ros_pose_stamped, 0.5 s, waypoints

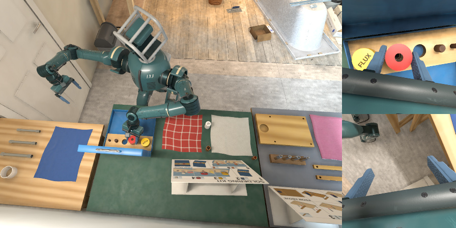R 383 -366 988, 0 26 -97, 100 2 0, 110. L 481 104 918, 43 -1 -90, -1 -100 1, 50. Base. Camera 674 456 1899, -41 -19 -89, -41 91 -1
right_pose: {position: {x: 0.3834, y: -0.3662, z: 0.9880}, orientation: {x: -0.696, y: -0.707, z: -0.091, w: 0.092}}
right_gripper: {position: 0.1100}
left_pose: {position: {x: 0.4814, y: 0.1043, z: 0.9181}, orientation: {x: 0.975, y: -0.002, z: 0.221, w: 0.005}}
left_gripper: {position: 0.0496}
base: {forward: 0.0000, left: 0.0000, turn_left: 0.000}

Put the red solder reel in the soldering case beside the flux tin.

right_pose: {position: {x: 0.3833, y: -0.3663, z: 0.9880}, orientation: {x: -0.696, y: -0.707, z: -0.091, w: 0.092}}
left_pose: {position: {x: 0.4802, y: 0.1045, z: 0.9042}, orientation: {x: 0.975, y: -0.002, z: 0.221, w: 0.005}}
left_gripper: {position: 0.0416}
base: {forward: -0.0001, left: 0.0001, turn_left: 0.000}
